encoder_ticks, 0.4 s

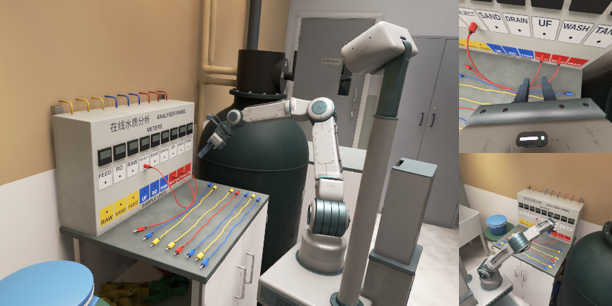R joints 62 36 69 95 -18 37 -28, 665 -58 206, 55 32 -77, 52 -86 1, 25. Torso joints 445. Base. Camera -225 942 605, 57 -77 -28, -79 -61 7
2753,2463,2838,3124,1845,2468,1730,25,445,0,0,2048

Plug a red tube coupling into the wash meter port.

2749,2472,2925,3209,1849,2467,1672,25,445,0,0,2048
